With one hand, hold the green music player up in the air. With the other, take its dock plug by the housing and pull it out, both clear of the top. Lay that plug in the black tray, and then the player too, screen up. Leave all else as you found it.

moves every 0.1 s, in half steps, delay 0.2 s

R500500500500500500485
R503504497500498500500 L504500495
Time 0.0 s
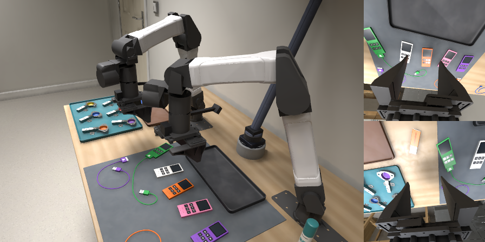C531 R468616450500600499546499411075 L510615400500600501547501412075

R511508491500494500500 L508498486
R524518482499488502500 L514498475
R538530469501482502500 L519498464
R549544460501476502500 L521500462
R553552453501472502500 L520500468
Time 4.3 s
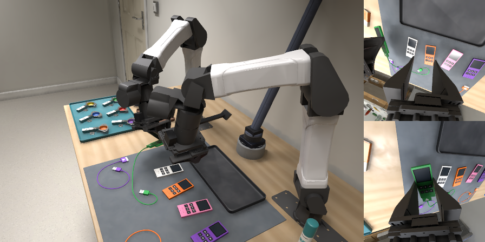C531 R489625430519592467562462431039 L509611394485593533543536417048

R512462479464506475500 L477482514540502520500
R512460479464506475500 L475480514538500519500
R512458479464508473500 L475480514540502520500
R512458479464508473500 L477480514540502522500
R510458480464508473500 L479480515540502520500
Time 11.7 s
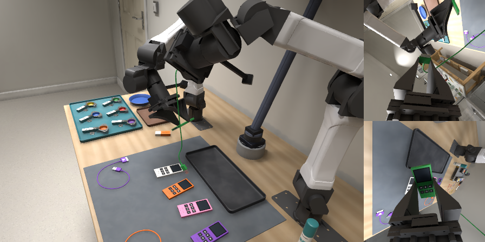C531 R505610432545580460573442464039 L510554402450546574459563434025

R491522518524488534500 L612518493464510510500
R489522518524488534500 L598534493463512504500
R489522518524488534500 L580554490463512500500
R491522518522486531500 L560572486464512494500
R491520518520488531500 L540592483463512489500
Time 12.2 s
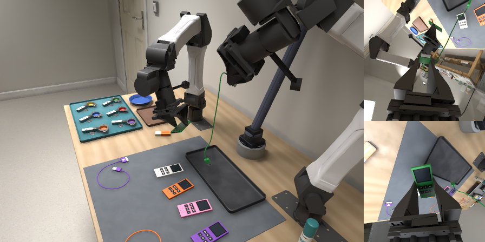C531 R502616436524595481589471464039 L535560401453563562449538423025

R489518516521490529500 L526610481463514483500
R490514514518492524500 L516620482464514481500
R493512510513492518500 L509620482464514479500
R495508509509494513500 L507622481464514479500
R496506507506498508500 L508622479465514477500
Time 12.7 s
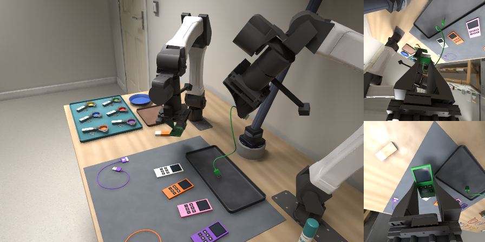C531 R500620439504600497595495470039 L541585397468583545444521420025

R499504504505500506500 L509624482465516477500
L507628481465516477500
L506622481466514480500
R500500500500500500500 L504616478466512480500
L506604479471512483500
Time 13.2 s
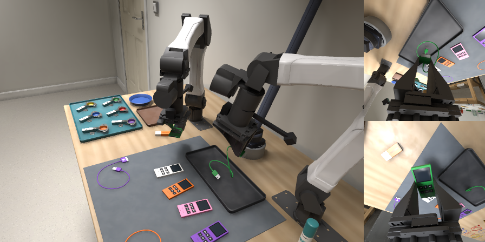C531 R500621440500600500596500471039 L543614393488597521437509423025

L507590481475510485500
L508570488482508489500
L507554491488506492500
L504536495493504496500
L503520497
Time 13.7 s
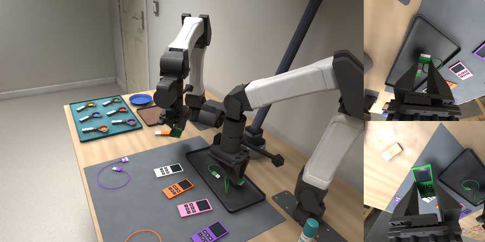C531 R500621440500600500596500471039 L544634389499600504432502426025

L501510498
hold
hold
hold
hold
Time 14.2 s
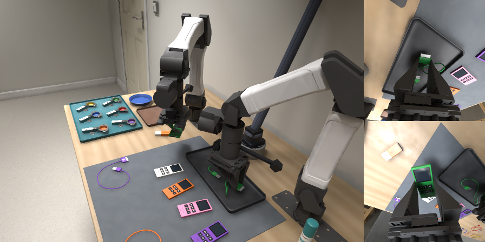C531 R500621440500600500596500471039 L544636389500600503432502427025

hold
L500504500
L500510500
L500512500
L498512499
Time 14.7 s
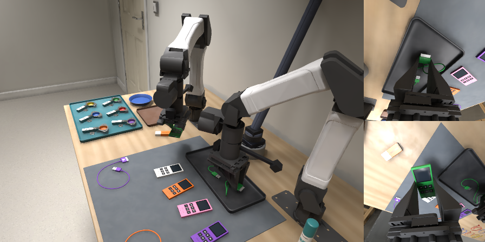C531 R500621440500600500596500471039 L545637389500600502432502427025

L498512499
L500514500
L500514500
L500514500
R500500500 L500500500
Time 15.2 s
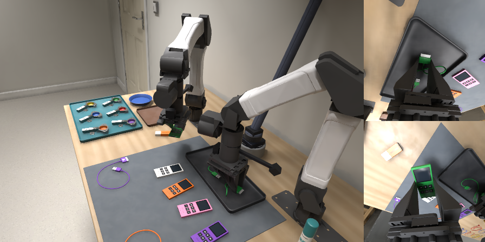C531 R500621440500600500596500471039 L545640389500600502432502427025

hold
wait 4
L498500499500500500517
hold
hold
hold
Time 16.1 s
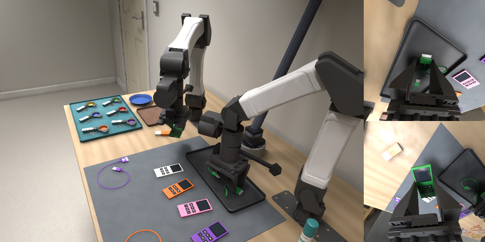C531 R500621440500600500596500471039 L545640389500600502432501427042

hold
hold
hold
hold
hold
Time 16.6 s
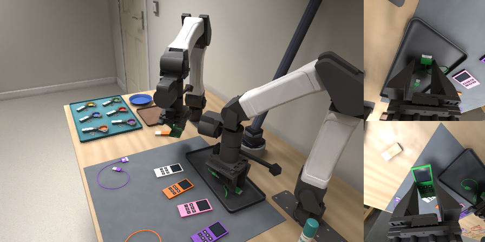C531 R500621440500600500596500471039 L545640389500600502432502427042

hold
hold
L499492502
L499480502
L497460497500498500500
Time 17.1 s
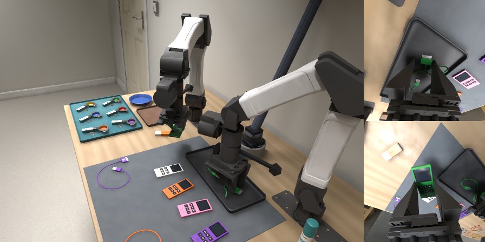C531 R500621440500600500596500471039 L545639389500600502432502427042

R502500499500502500500 L496444493500496500533
R510504495500508500500 L492436485500492500500
R518506489500516500500 L488436476500484500500
R528510483500524500500 L480446461500476500500
R536514477500532500500 L475456451500470500500
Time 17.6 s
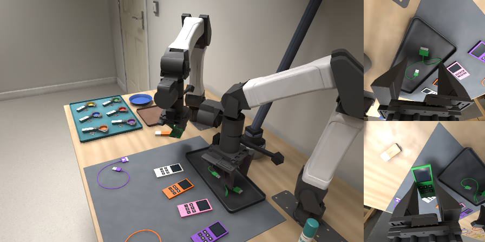C531 R501621439500600500594500466039 L543627386500600502436502423075

R543516475500538500500 L469464443500466500500
R548516472498540499500 L467468441500464500500
R550516473498542499500 L470472444500466500500
R550518473498542499500 L475476451500470500500
R550518473501542498500 L483482466501478498500
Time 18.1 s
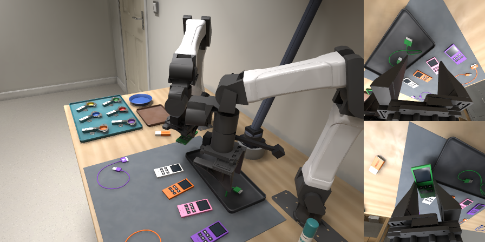C531 R511625433500600499580499440039 L536618374499600502459501409075

R550518473501542498500 L488488478501486498500
R548518472500540500500 L495494488
R546520472500540500500
R538522476500534500500
R533526480500528500500
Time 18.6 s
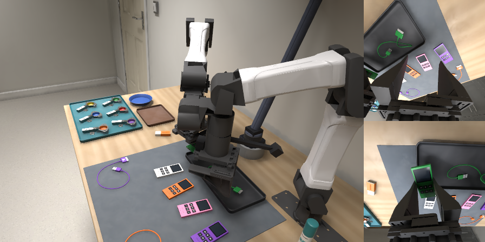C531 R522629426500600498556499417039 L533616368499600502469501405075

R522530488498518499500
R510532495498510499500
R504526499500504500500
R502518499
hold
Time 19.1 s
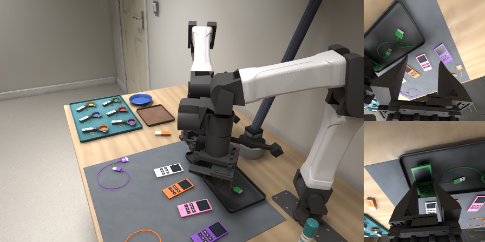C531 R527635424500600498544498410039 L533616368499600502469501405075

R500504500
hold
hold
R500502500
R500506500
R500510500
